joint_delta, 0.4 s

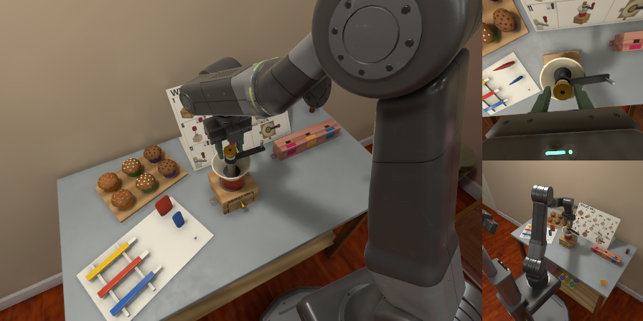R joints -24 37 83 0 60 -160, 551 145 229, 0 -1 -100, 7 -100 1, 46. Torso joints 526. Base. Camera 116 281 764, 58 -22 -79, -38 -93 -1

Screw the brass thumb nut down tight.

R501500501503497440485 B500500500
